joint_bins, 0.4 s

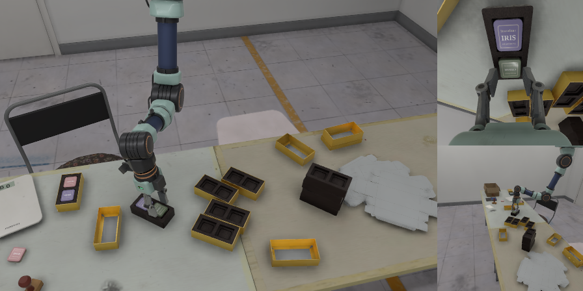R joints 21 10 98 9 -105 -67, 399 -116 59, 11 12 -99, -75 66 -1, 44. Torso joints 228. Base. Camera 1095 -82 946, -71 15 -69, 21 98 0

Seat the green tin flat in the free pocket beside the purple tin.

123 130 127 128 127 133 117 128 128 128 128
